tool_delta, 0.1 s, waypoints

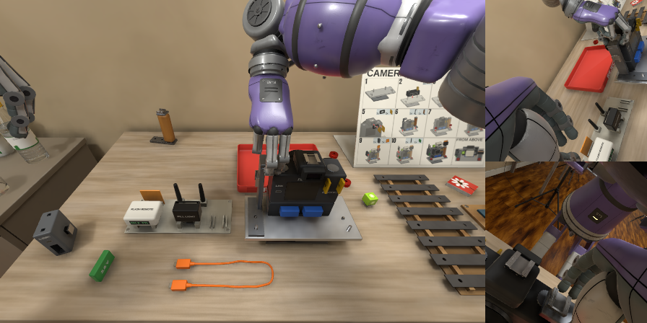R 53 236 290, -2 100 0, -2 0 -100, 39, tips 15 19 124, 24 74 125, 6 74 125, -10 42 58. L -276 120 198, 0 100 0, -64 0 -77, 14, tips 15 -32 124, 23 -61 126, 7 -62 125, -10 -40 66. Base. Head 0 40. Camera 439, 0 64 77, 100 0 0

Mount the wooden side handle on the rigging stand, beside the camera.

R500500500500501500502t500499500i500501500m500501500r500499507 L500500500500500500500t500500500i499500500r500500499 B500500500 E497500
